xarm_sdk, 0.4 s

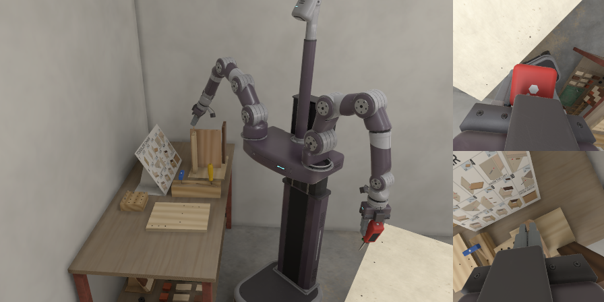R 42 -722 1078, 23 -41 -88, -89 -46 -1, 6. L 88 476 1026, 0 1 -100, 77 -64 0, 46. Base. Camera 1192 934 1908, -58 -68 -45, -76 65 0
right.set_servo_cartesian([42.2, -722.4, 1078.1, -179.1, -28.1, -63.1])
right.set_gripper_position(55)
left.set_servo_cartesian([87.7, 476.3, 1025.5, -180.0, -0.5, 50.5])
left.set_gripper_position(414)
base.move(0.0, 0.0, 0.0)

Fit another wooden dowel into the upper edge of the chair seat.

right.set_servo_cartesian([41.5, -719.4, 1072.5, -179.1, -28.1, -63.1])
right.set_gripper_position(2)
left.set_servo_cartesian([87.8, 476.3, 1026.4, -179.9, -0.5, 50.5])
left.set_gripper_position(324)
